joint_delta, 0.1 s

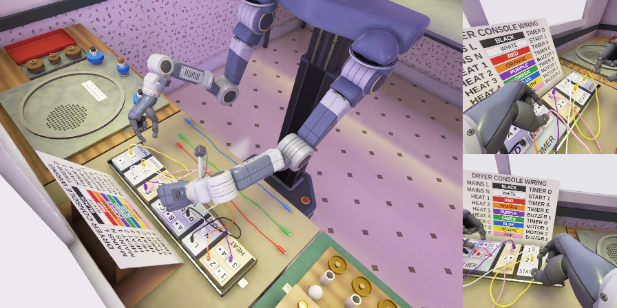R joints 7 28 8 96 22 -84 14, 571 -205 151, 12 50 -86, 97 -23 0, 11, tips 15 28 124, 15 66 126, 6 43 74, -10 41 65, -22 39 60. L joints -7 50 3 52 40 -75 -12, 634 -6 124, -24 -51 -83, -90 44 -1, 10, tips 15 -29 125, 15 -65 125, 6 -43 73, -10 -40 66, -21 -39 60. Torso joints 575. Base. Camera 883 437 920, -47 -41 -78, -71 70 7

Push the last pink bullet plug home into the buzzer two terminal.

R512508501495518485467499t500501500i500500500m500500500r500499500l500500500 L499514474539472462505499t500500500i500500500m500500500r500500499l500500500 B500500500
